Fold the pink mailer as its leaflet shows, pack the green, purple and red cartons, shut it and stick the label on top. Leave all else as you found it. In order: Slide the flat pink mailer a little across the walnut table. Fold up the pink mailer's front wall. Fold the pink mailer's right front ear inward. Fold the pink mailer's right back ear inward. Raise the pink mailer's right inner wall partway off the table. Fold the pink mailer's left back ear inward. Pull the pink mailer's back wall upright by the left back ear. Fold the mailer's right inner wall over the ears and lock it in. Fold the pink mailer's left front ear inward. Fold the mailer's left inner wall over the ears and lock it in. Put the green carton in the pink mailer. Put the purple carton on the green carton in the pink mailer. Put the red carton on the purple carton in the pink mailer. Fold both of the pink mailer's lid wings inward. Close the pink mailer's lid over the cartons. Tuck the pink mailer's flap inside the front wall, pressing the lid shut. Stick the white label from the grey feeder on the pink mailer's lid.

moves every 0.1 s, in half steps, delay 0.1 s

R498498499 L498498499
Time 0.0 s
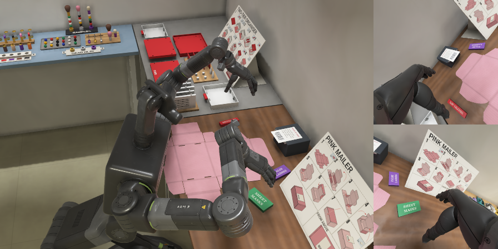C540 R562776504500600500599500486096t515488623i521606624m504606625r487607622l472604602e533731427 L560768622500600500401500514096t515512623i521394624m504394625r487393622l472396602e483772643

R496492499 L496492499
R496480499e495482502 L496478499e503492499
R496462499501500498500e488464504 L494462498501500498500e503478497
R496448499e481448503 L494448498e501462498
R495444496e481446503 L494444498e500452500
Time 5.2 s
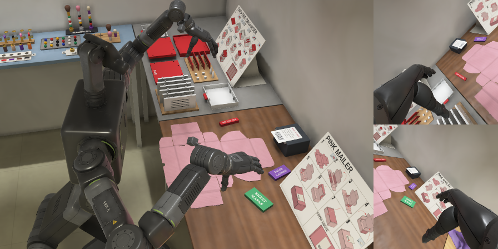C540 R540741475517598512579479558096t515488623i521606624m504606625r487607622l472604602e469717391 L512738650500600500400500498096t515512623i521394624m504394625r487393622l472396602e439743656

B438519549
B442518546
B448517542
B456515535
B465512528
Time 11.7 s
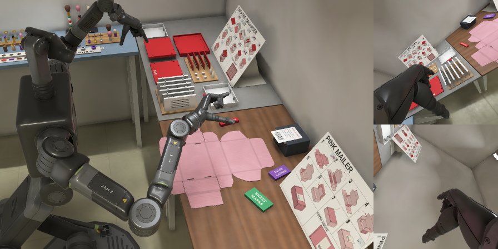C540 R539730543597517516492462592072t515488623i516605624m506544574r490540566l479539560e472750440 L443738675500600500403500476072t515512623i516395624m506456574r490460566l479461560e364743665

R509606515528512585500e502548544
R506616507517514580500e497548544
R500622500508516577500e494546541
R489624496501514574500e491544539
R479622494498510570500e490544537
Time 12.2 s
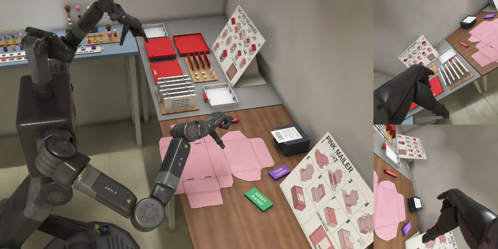C540 R539763546562577513537456582072t515488623i516605624m506544574r490540566l479539560e472761451 L443738675500600500403500476072t515512623i516395624m506456574r490460566l479461560e364743665

R473608493495506561500e489538532
R466596493495504554500e488534530
R463578496495502545500e488528525
R465560497496500537500e490522520
R471544497497498529500e493518517
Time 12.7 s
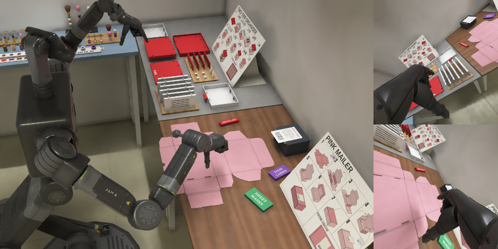C540 R529790545518598507556484582072t515488623i516605624m506544574r490540566l479539560e469771459 L443738675500600500403500476072t515512623i516395624m506456574r490460566l479461560e364743665

R480528496498498521500
R487514499500500511500
R494504498500500504500
hold
hold
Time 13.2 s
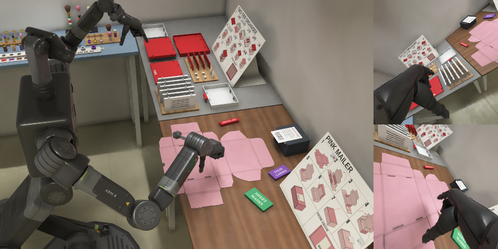C540 R525796544504600506556492582072t515488623i516605624m506544574r490540566l479539560e467774461 L443738675500600500403500476072t515512623i516395624m506456574r490460566l479461560e364743665

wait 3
R501496498
hold
hold
R498506499 L503502493500502500500
R498544499 L522522466500514500500
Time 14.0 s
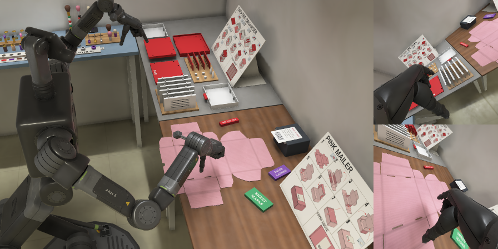C540 R525795544504600506556492582072t515488623i516605624m506544574r490540566l479539560e468774461 L443738675500600500403500476072t515512623i516395624m506456574r490460566l479461560e364743665

R498584499 L543544435499530497500
R499586497 L556556421499536497500
R499562497 L558556420499538497500
R499530497 L558556420499538497500
R498510499 L556556419499538497500
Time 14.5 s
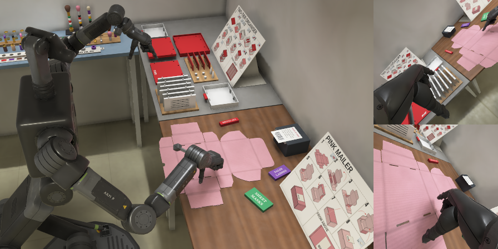C540 R525812544504600506556492582072t515488623i516605624m506544574r490540566l479539560e463780461 L455750658501600499400501504072t515512623i516394624m506456574r490460566l479461560e365744665

L556556421499536497500e538504502
L557556422499536497500e561546494
L561558419497538497500
L558558420497538497500
R499498497 L556556419499536497500
